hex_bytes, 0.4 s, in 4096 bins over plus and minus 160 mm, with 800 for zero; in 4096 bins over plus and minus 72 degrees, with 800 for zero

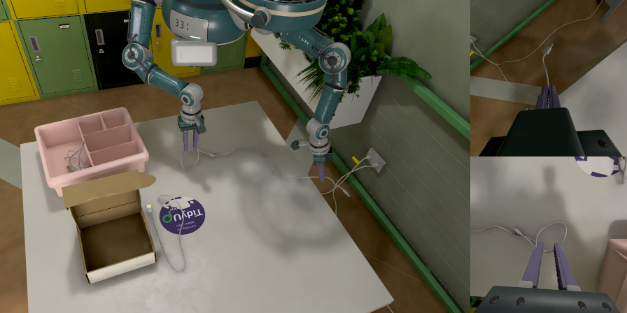R -63 945 928, 0 100 0, -93 0 -37, 22. L 412 983 858, 31 95 -7, -20 0 -98, 3. Camera 1762, 7 72 69, 99 -10 0

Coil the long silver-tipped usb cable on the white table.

80A8318057FD7FAD28B9C800800800800800800FFC
